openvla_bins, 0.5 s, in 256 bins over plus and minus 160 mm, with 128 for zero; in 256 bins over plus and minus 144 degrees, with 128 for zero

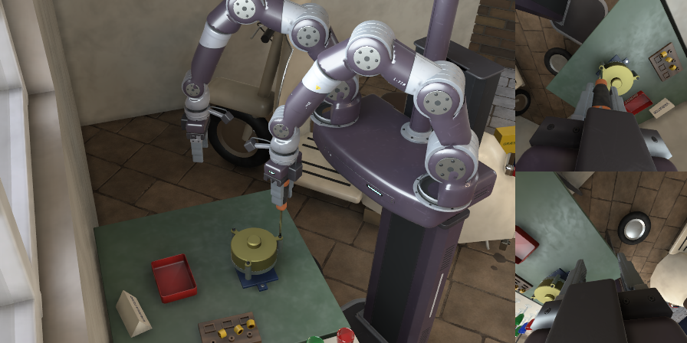R -164 -60 1720, 0 78 63, 12 -63 77, 60. L 61 61 1505, -1 77 63, -59 51 -63, 30. Base. Camera 1246, 0 -77 -63

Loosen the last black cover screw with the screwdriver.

128 128 128 128 128 128 163 128 127 127 128 126 126 55 128 128 128
